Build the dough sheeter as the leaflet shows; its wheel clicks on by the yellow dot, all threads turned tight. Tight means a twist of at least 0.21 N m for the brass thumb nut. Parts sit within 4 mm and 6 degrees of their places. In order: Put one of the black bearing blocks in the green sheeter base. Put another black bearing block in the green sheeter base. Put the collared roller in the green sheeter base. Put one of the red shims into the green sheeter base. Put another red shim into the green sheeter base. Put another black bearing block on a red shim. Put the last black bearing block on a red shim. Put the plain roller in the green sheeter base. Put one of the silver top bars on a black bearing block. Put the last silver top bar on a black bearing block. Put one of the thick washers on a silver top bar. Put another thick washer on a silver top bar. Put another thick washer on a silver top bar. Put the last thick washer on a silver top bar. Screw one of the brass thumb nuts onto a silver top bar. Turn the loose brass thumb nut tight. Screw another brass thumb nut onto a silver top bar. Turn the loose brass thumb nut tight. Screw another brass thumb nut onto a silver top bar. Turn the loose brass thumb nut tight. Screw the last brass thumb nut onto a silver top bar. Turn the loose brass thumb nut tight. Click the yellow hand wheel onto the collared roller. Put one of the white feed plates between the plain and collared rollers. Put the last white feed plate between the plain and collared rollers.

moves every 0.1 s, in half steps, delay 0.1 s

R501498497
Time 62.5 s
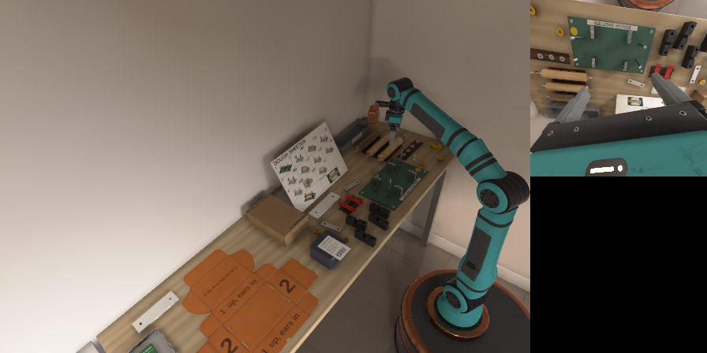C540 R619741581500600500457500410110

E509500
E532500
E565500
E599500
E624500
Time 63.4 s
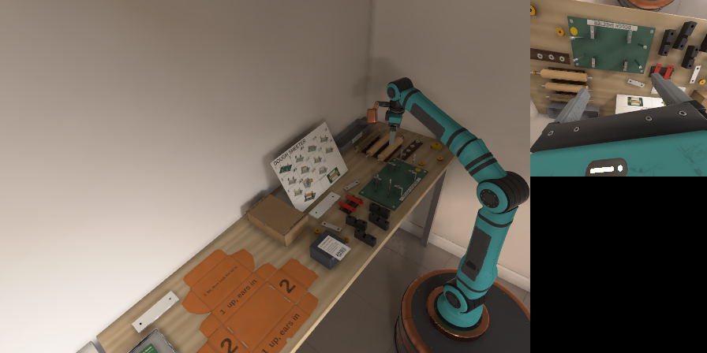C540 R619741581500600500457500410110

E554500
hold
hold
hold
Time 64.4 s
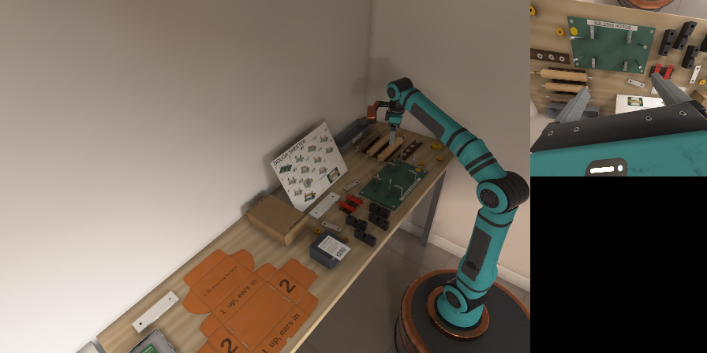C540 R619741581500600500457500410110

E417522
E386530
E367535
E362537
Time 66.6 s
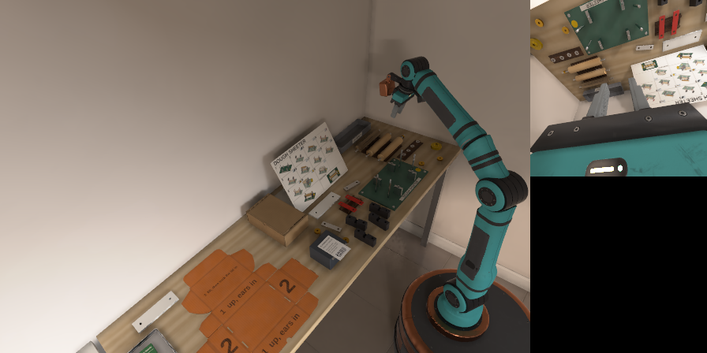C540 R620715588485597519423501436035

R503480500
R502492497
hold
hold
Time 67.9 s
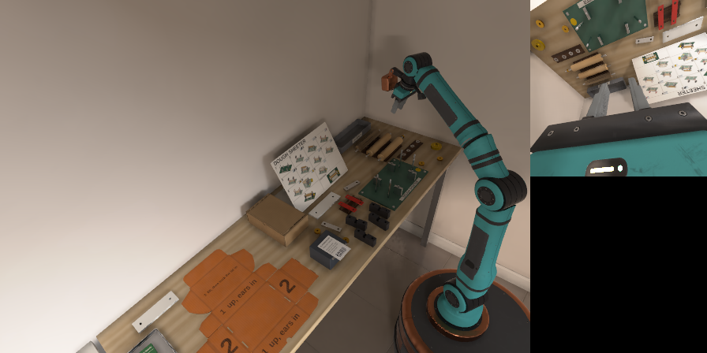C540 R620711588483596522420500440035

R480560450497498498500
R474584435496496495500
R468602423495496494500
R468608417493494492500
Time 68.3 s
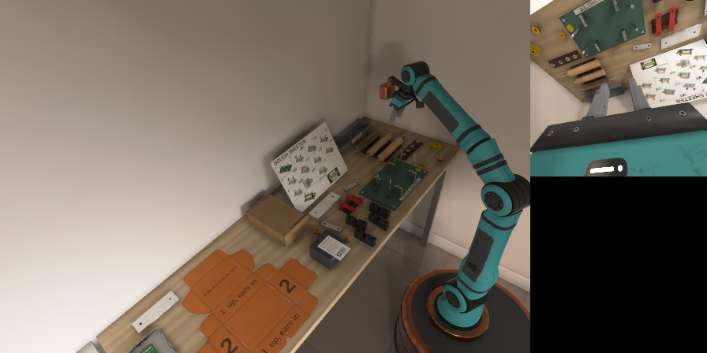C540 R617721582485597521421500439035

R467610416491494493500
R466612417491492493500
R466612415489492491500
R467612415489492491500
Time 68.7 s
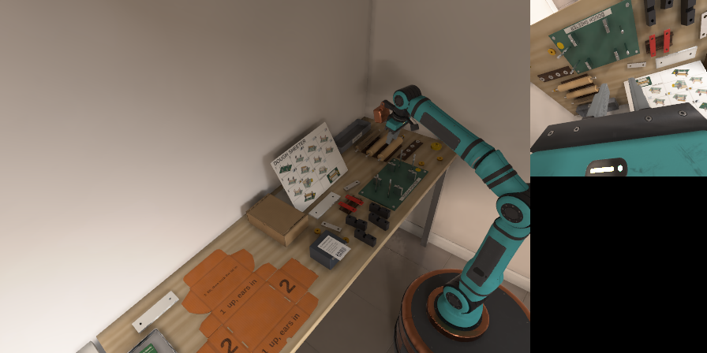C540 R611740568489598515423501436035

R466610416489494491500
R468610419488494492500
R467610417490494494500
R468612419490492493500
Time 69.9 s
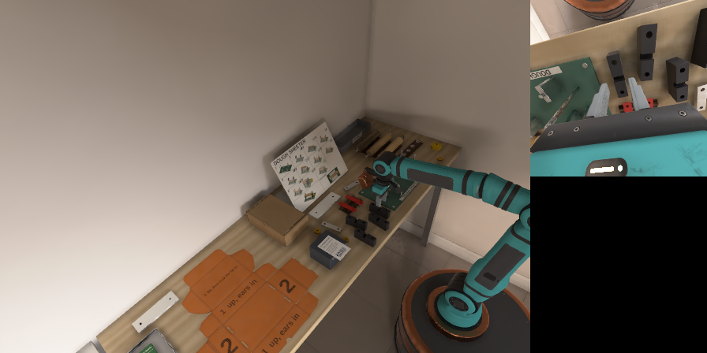C540 R597800534500600500430500428035

R501502499
hold
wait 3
R501498501
hold
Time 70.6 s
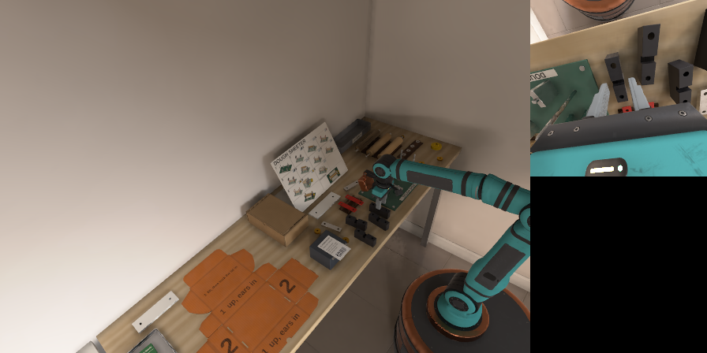C540 R597802534500600500430500428035

hold
hold
R501510501
R500520503
R500528503
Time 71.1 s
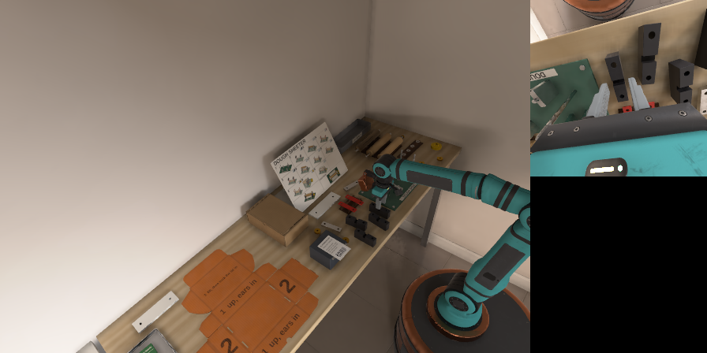C540 R597803534500600500430500428035

R501526501
R501518499
R501512499
hold
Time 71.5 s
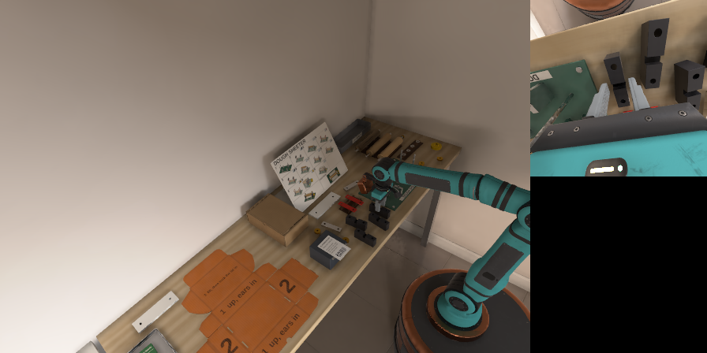C540 R596808535500600500430500428035

hold
hold
R501498499500500500482
hold
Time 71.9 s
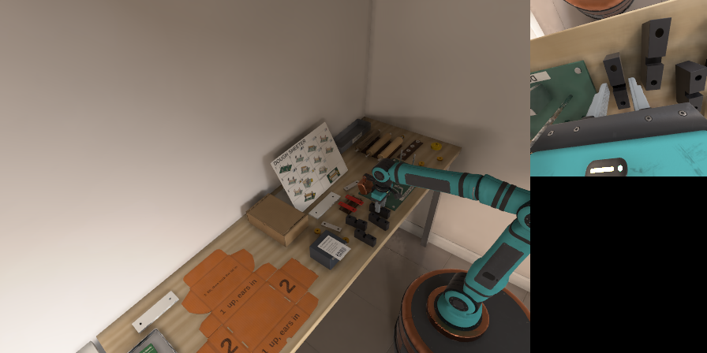C540 R596809535500600500430500428035

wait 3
R501498499500500500492
hold
hold
R501478499
R503456503
R510422519
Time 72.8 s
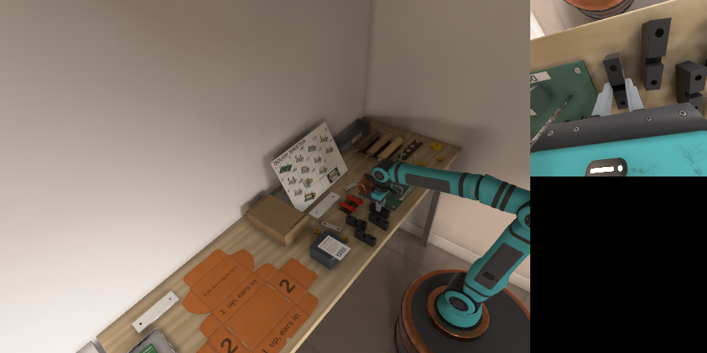C540 R596808535500600500430500428023

R516400540
R525388560
R531388575500502500500
R534392584
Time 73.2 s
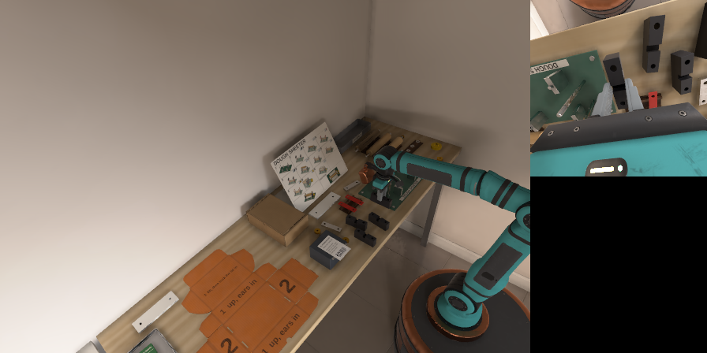C540 R599793540500600500430500428023

R536398588
R535414584
R532436575
R524474552
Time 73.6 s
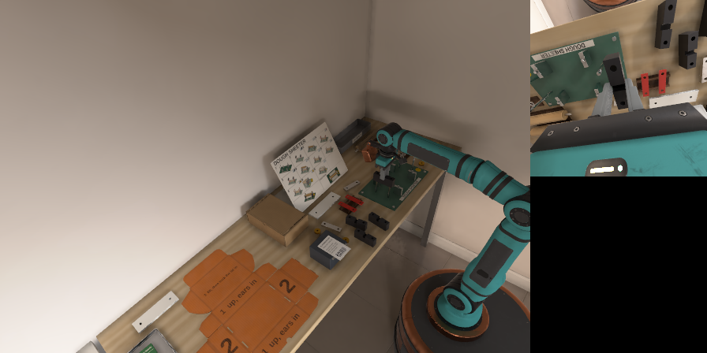C540 R604775555499600500430499429023

R514504531
R507516513
hold
hold
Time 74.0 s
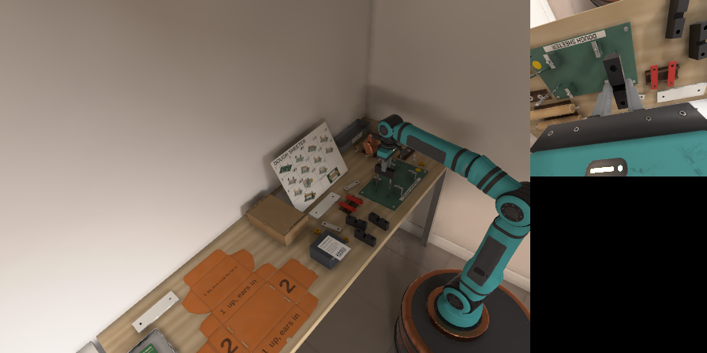C540 R607773563500600500430500429023

hold
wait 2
R501506499
R500516500500502500500
R500522500
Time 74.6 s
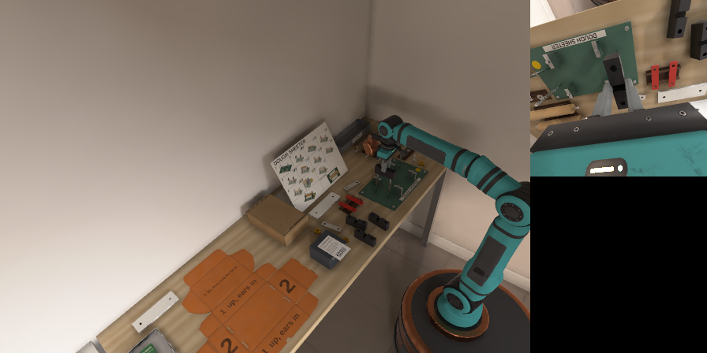C540 R607774563500600500430500429023

R499524499
R500540497
R501560496
R503584497
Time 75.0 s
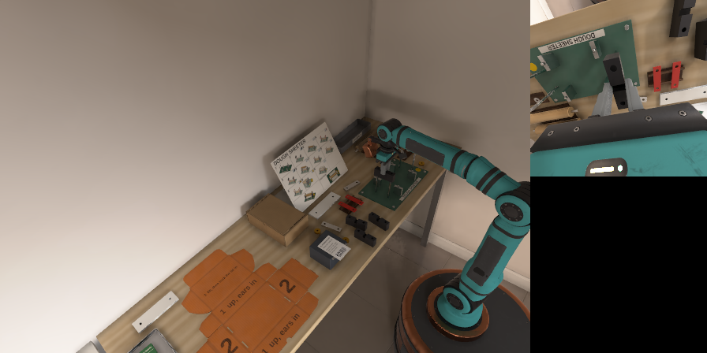C540 R607779563500600500429500429023

R503596497
R501600499
R500594497
R500574497
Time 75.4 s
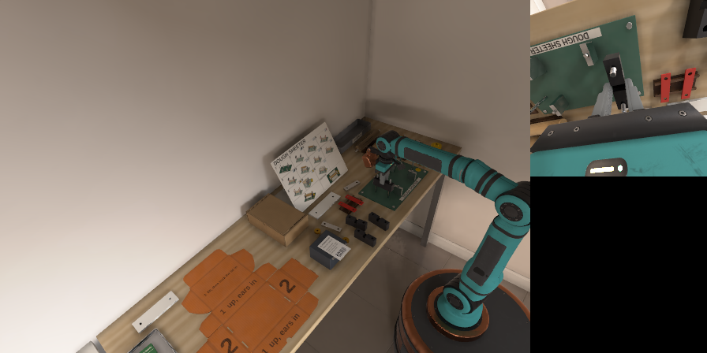C540 R607796563500600500429500429023

R501548496
R501522499
hold
R501498499
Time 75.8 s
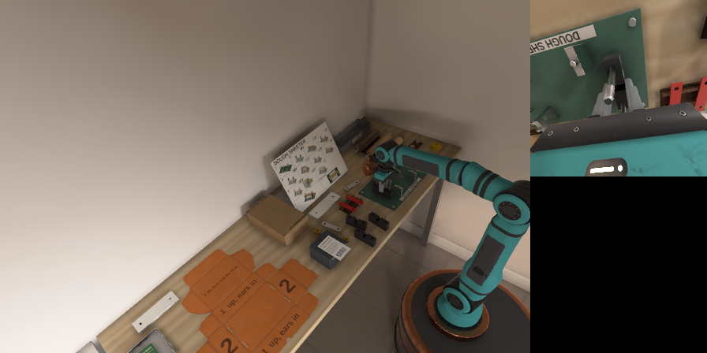C540 R607806563500600500429500429023

hold
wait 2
R501498499500500500510
R501498499500500500506
hold
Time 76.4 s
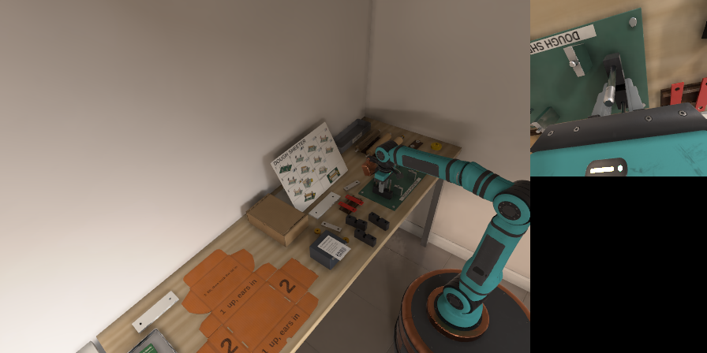C540 R607807563500600500429500429029

hold
R500494497
R500474497
R500448497
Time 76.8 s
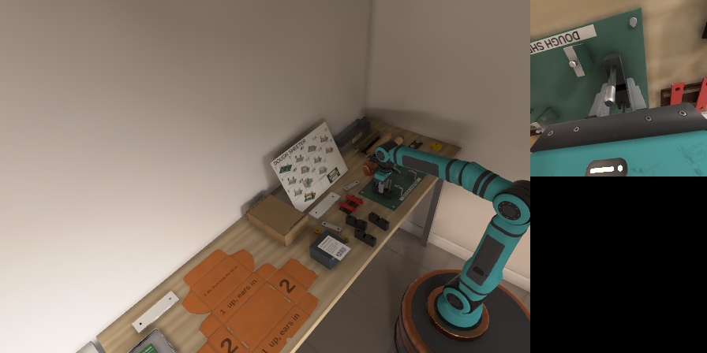C540 R607807563500600500429500429029

R500410494
R497386486500502500505
R487388459
R477414427500506500500
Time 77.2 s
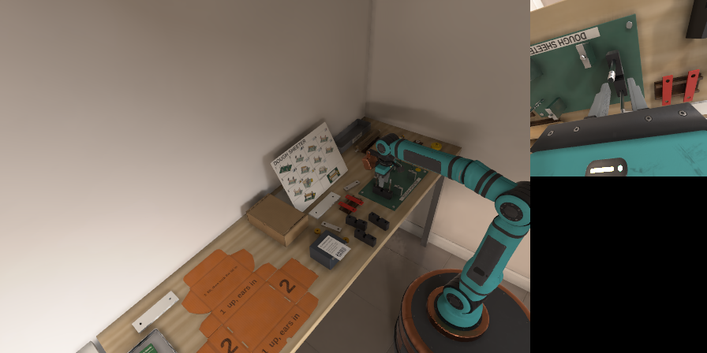C540 R607794563500600500429500430034

R465460393500508500500
R458502373500508500500
R454532364500510500500
R454548363500510500500
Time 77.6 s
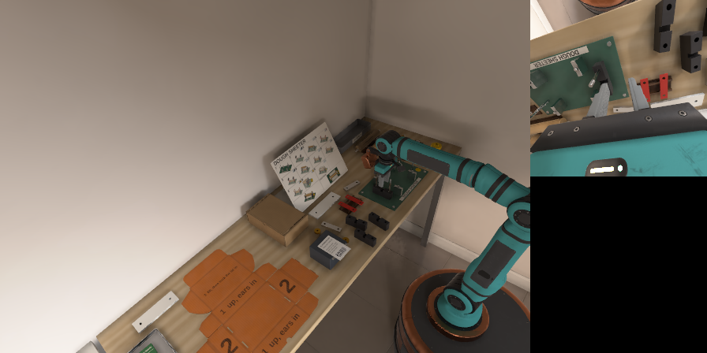C540 R602784547500600500426500433034

R455560369500510500500
R461570382499508502500
R472572414
R483564448
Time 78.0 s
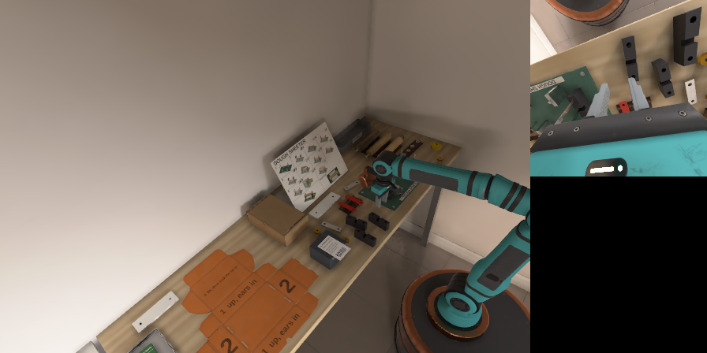C540 R594794524501600501422501437034

R493542477
hold
hold
hold
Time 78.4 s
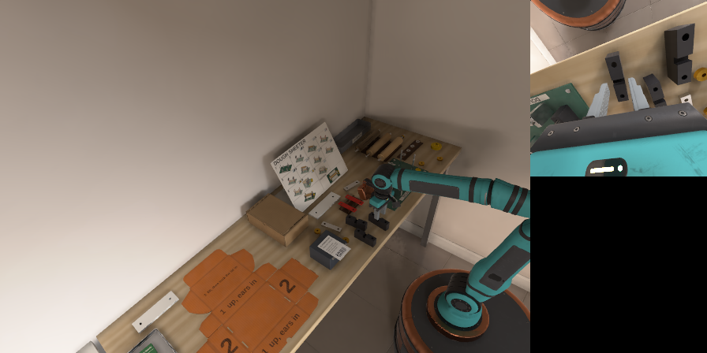C540 R591803518500600500422500438034

hold
R500510500
R500520503
R500528503
R502526501
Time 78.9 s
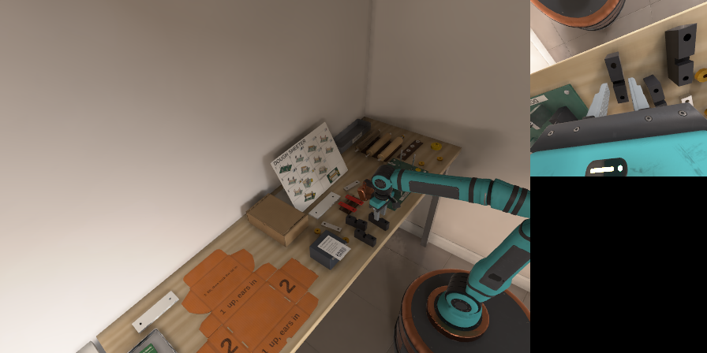C540 R591804518500600500422500438034

R501518498
R501512498
hold
hold
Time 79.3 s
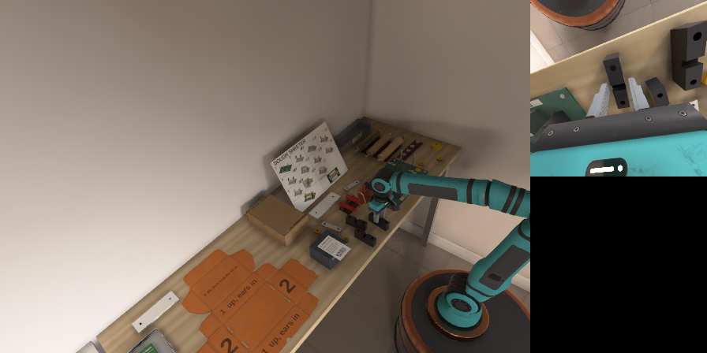C540 R591808518500600500422500438034

hold
R501498498500500500483
hold
hold
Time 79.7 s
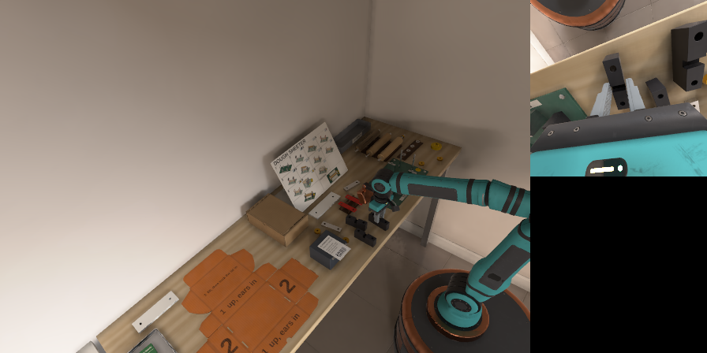C540 R591809518500600500422500438023

hold
hold
R503498500500500500493
R503498500500500500504
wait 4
R501478498
R501454498
R501416498
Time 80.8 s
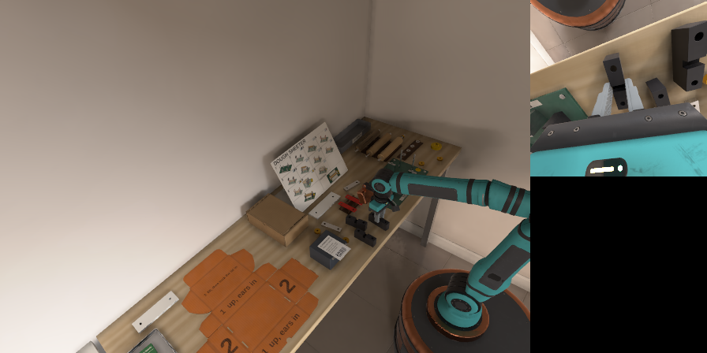C540 R591808518500600500422500438023

R502386501
R508366509
R517364524500498500500
R537384550500496500500
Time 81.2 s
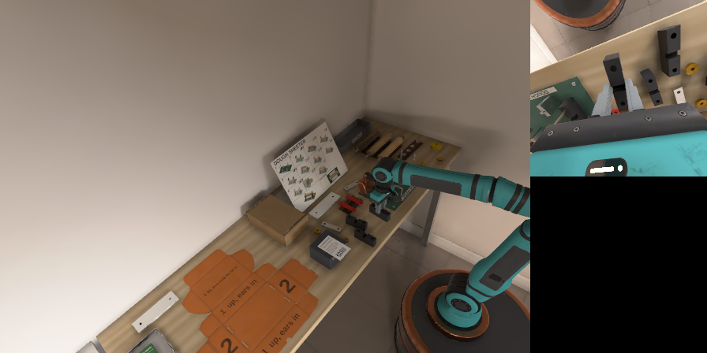C540 R591791519500600500422500438023

R554410577
R568444600501496498500
R576470612501496498500
R580486619501496498500
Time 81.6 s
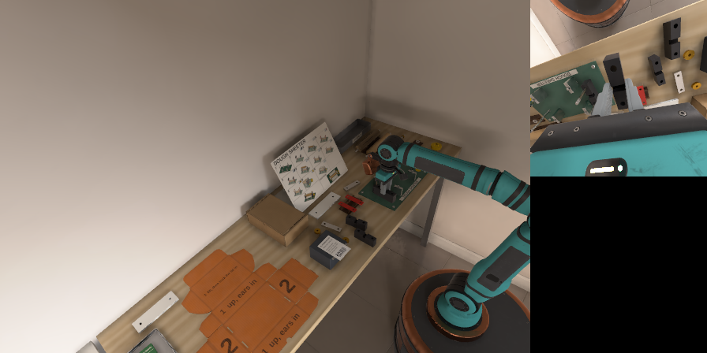C540 R599774530499600500423499436023

R582494619501496498500
R584496620501496498500
R584496620501494498500
R583496621
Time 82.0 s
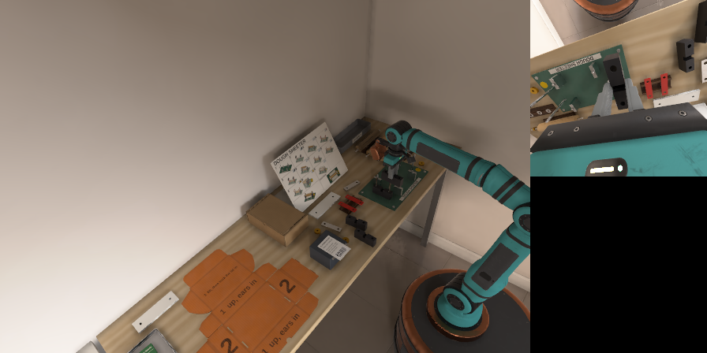C540 R613772551500600499425499434023

R581496620501496499500
R581496619501496499500
R583496619501494499500
R584498618
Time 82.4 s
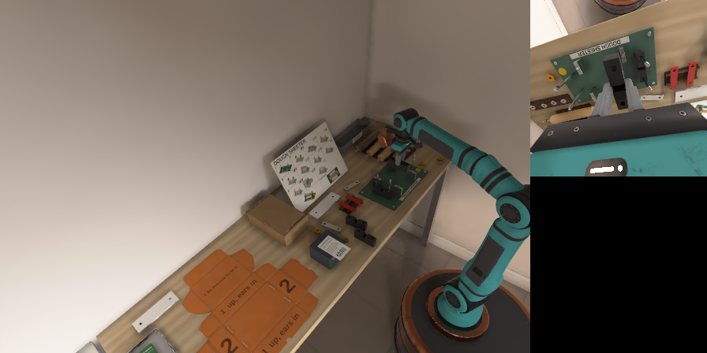C540 R627771572500600499427499432023

R583498619501496499500
R580498616
R574500608503496500500
R558510581
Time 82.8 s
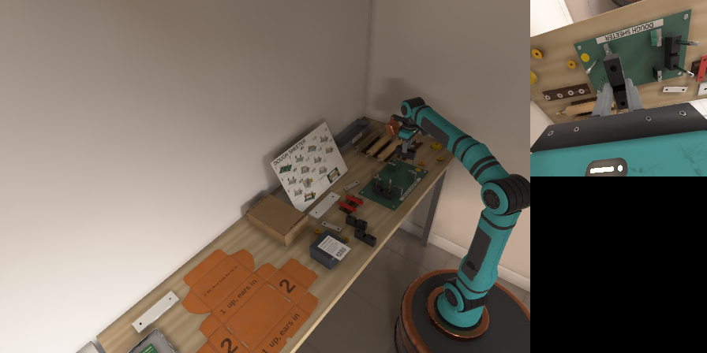C540 R641771593500600499428500430023

R537520553
R518520524
R507510507500500500500
hold
